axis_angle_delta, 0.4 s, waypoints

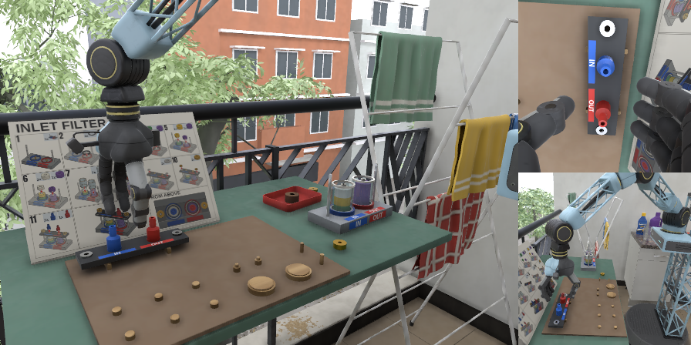R 679 561 111, 0 -1 -100, 100 9 0, 72, tips 0 -49 176, 30 46 178, 0 46 178, -30 46 178. Base. Camera -64 698 386, 83 -48 -27, -50 -87 2

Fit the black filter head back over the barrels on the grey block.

position: -0.1 -0.1 -7.5; gripper: 7.2; thumb: 0.0 0.0 0.0; index: 0.0 0.1 0.0; middle: 0.0 0.1 0.0; ring: 0.0 0.0 0.0
base: 0.0 0.0 0.0
